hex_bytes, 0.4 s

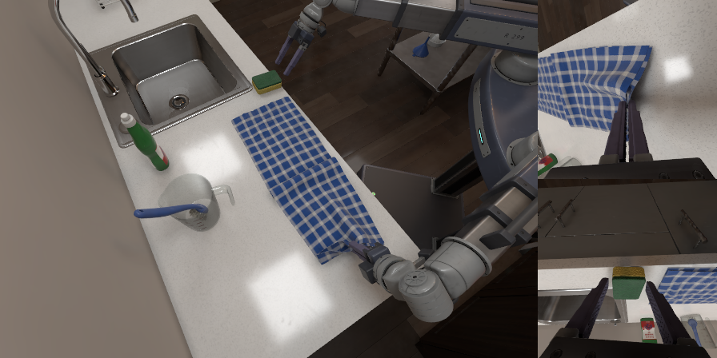R 34 654 768, -50 81 -30, 42 -8 -91, 60. L 200 666 132, -16 86 49, 41 51 -76, 3. Camera 1623, -2 90 44, 100 2 0

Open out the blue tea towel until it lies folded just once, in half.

7FF8047FE800800800411810B266BA6F27D37FFF58
